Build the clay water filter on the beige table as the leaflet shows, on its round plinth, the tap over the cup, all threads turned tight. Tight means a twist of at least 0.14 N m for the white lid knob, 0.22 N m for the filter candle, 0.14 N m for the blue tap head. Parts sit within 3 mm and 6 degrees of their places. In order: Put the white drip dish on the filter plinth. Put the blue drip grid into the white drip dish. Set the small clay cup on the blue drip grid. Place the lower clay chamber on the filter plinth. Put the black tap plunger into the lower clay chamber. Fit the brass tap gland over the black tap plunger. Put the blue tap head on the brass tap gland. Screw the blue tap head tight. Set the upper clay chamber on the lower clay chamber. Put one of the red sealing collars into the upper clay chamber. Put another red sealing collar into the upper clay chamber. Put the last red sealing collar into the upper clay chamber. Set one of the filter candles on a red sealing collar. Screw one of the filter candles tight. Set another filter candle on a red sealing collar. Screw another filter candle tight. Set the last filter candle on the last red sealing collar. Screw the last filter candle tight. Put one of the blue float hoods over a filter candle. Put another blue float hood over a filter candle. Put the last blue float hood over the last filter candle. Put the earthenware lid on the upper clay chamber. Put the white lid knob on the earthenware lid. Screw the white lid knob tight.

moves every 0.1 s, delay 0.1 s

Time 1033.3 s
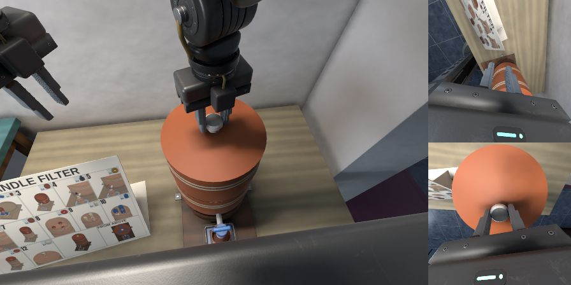C558 R502583312500600500595500532036e558482311 L437566306500600500536500593024e383486271 E493557

R500500499500565500500
R500500499499565500500e501503504
R500500499499564500500
R500500500500565500500
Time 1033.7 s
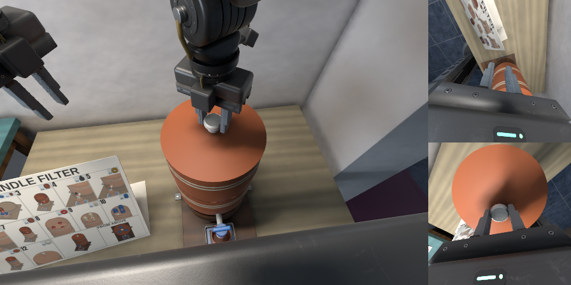C558 R502583312500600500585500447036e559483312 L437565306500600500536500593024e383486271 E493557

R500500500500565500500e501505504
R500500500500565500500
R500500500500565500500e501503503
R500500500500564500500
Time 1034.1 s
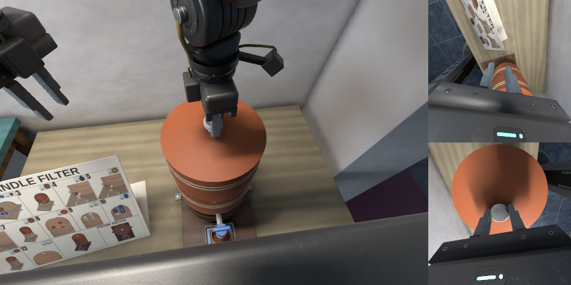C557 R502583312500600500512500401036e559485314 L437566306500600500536500593024e383486272 E493557

R500500500500551500500
R500500500499528500500
hold
R500500500500502500500
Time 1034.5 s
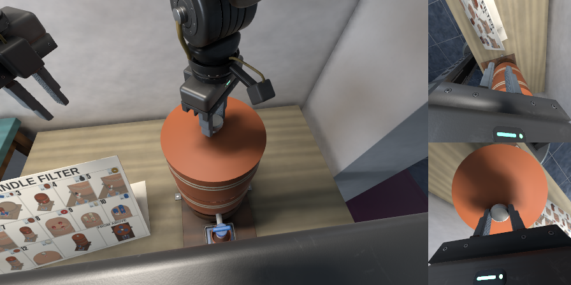C557 R502583312500600500448500415036e560487316 L437566306500600500536500593024e383486272 E493557

hold
hold
R500500500500500500510
hold
hold
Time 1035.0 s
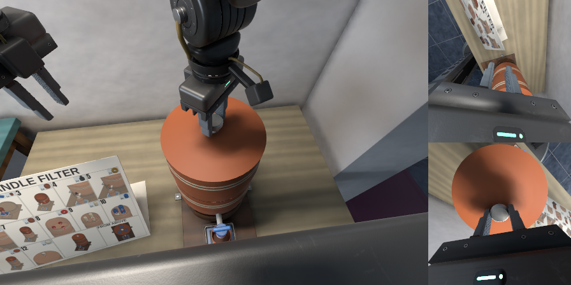C557 R502583312500600500446500416036e559487316 L437566306500600500536500593024e383486272 E493557

hold
R500500500500495500500
R500500500500475500500e500497497
R500500500500453500500
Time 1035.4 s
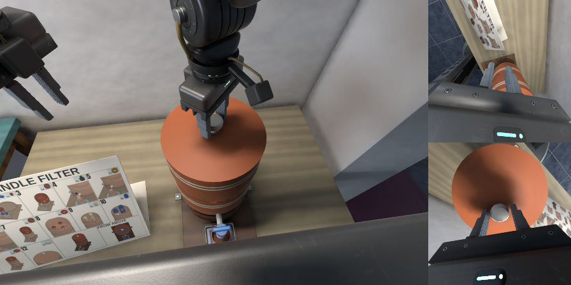C558 R502583312500600500448500415046e559487316 L437566306500600500536500593024e383486272 E493557

R500500500500440500500e499495495
R500499500500436500500
R500499500500435500500e499494495
R500500499500436500500
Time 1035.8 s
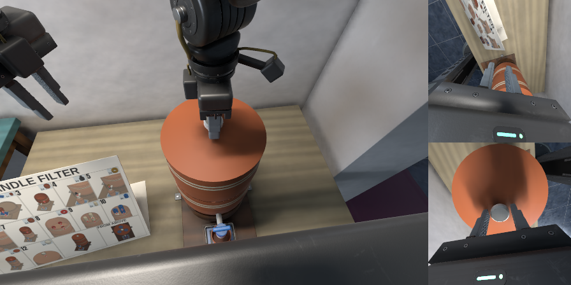C557 R502583312500600500519500402046e559485314 L437565306500600500536500593024e383486272 E493557

R500500499500435500500e498495495
R500500500500435500500
R500500500500436500500e499495495
R500500500500436500500
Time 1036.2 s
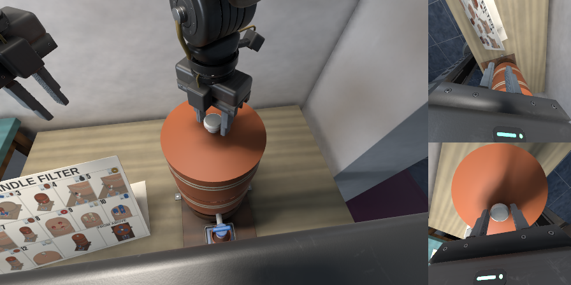C558 R502583312500600500588500453046e559483312 L437566306500600500536500593024e383486272 E493557

R500500500500436500500
R500500500500435500500e499495495
R500500500500435500500
R500499500500436500500
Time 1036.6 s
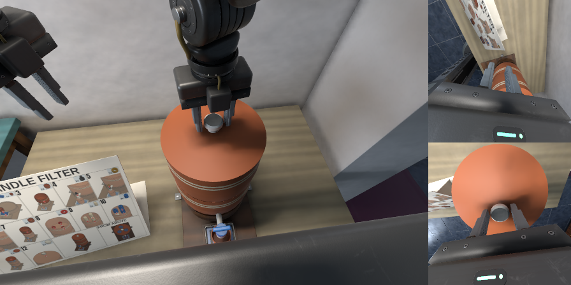C558 R502583312500600500593500538046e558482311 L437565306500600500536500593024e383486272 E493557

R500499500500436501500e499495495
R501500500500436501500
R501500500500435500500
R500500500500436500500e498496495
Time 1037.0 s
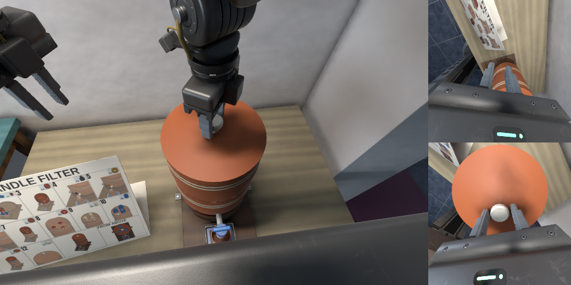C557 R502583312500600500529500596046e557480309 L437566306500600500536500593024e383486272 E493557

R499500500500435500500
R500500500500435500500
R500500499500436500500e498496494
R500500499500436500500
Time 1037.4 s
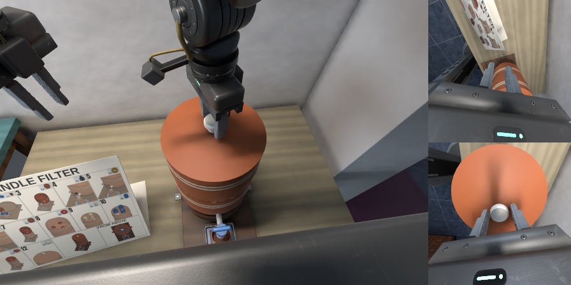C557 R502583312500600500445500583046e557479307 L437566306500600500536500593024e383486272 E493557

R500500500500436500500e498495494
R500499500500439500487
R500500500500460500500
R500500500500483500500
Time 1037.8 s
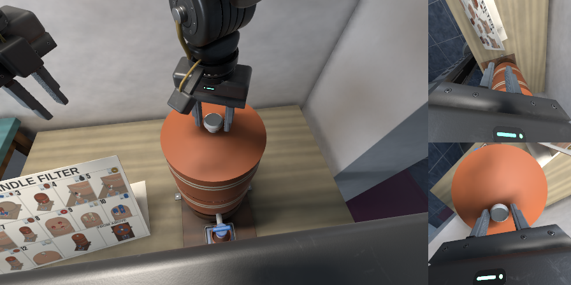C557 R502583312500600500401500511046e556477305 L437565306500600500536500593024e383486272 E493557

hold
hold
hold
R500500500500504500496
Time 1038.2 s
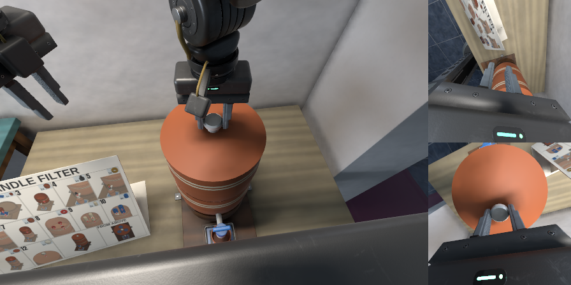C557 R502583312500600500400500496037e555477305 L437565306500600500536500593024e383486272 E493557

R500500500500525500500e501500501
R500500500500547500500
R500500500500561500500e503503505
R500500500500564500500
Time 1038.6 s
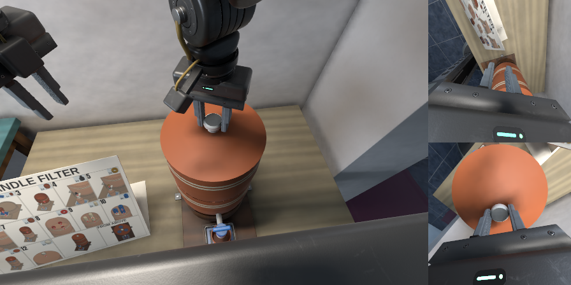C557 R502583312500600500407500537037e556477305 L437565306500600500536500593024e383486272 E493557

R501500500500564500500e503503504
R501500500500564500500
R501500500500565500500e502503504
R500500500500565500500
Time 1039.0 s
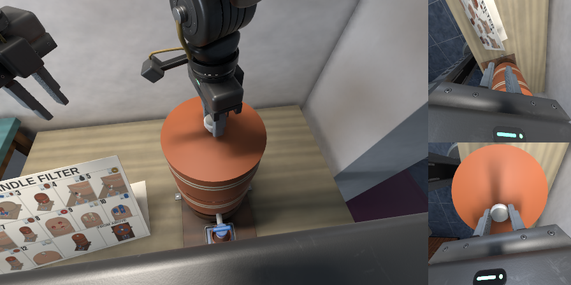C557 R502583312500600500470500595037e557479307 L437565306500600500536500593024e383486272 E493557

R500500500500565500500e502503504
R500500500500564500500
R500500500500564500500
R500500500500565500500e502503504
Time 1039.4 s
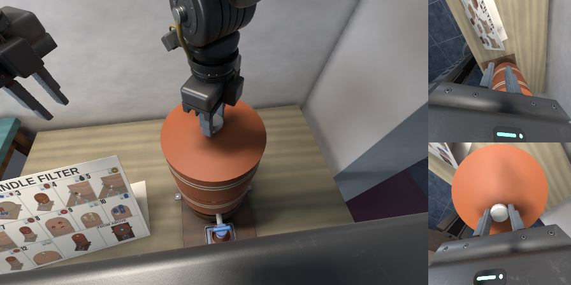C558 R502583312500600500554500584037e557480309 L437565306500600500536500593024e383486272 E493557

R500500499500565500500
R500500499500564500500
R500500499500564500500e502504504
R500500500500565500500
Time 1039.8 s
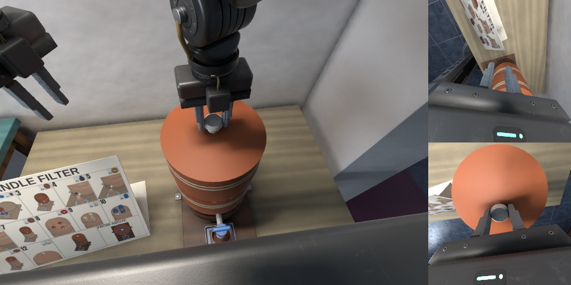C558 R502583312500600500599500511037e558482311 L437565306500600500536500593024e383486271 E493557

R500500500500564500500e501503503
R500500500500565500500
R500500500500565500500
R500500500500564500500e501504504
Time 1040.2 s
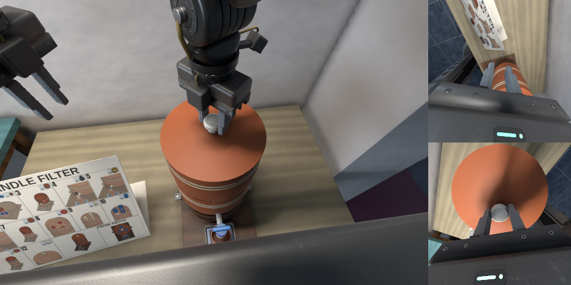C557 R502583312500600500571500430037e559484313 L437565306500600500536500593024e383486272 E493557

R500500500500564500500
R500500500500565500500e501503503
R500500500500565500500
R500500500500561500500e501503503
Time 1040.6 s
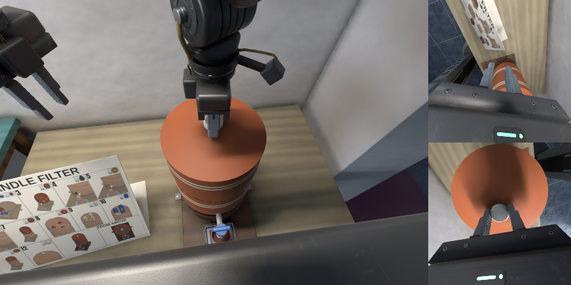C557 R502583312500600500491500400037e559486315 L437565306500600500536500593024e383486272 E493557

R500500500500540500500
R500500500500518500500
hold
hold
